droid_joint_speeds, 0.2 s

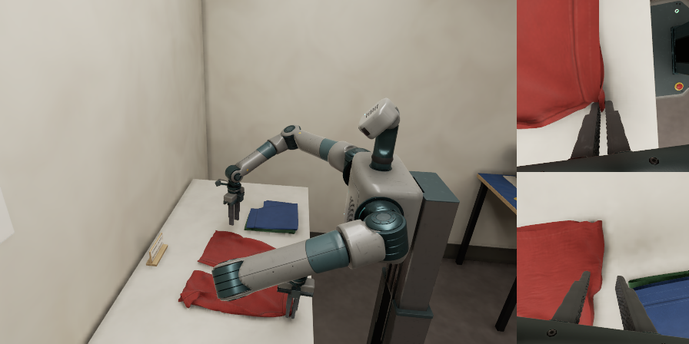R joints 88 57 -114 91 -92 64 -125, 600 -434 894, 0 0 -100, -34 -94 0, 42. L joints 75 14 -128 135 -135 77 43, 302 65 822, 7 0 -100, -100 0 -7, 10. Torso joints 810. Base. Camera 347 1053 1869, 8 -90 -42, -99 -10 3

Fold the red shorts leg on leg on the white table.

[0.00, -0.02, 0.00, 0.01, 0.00, 0.01, 0.05, 0.67, 0.00, 0.00, 0.00, 0.00, 0.00, 0.00, 0.00, 0.95, 0.000, 0.000, 0.000, 0.00]
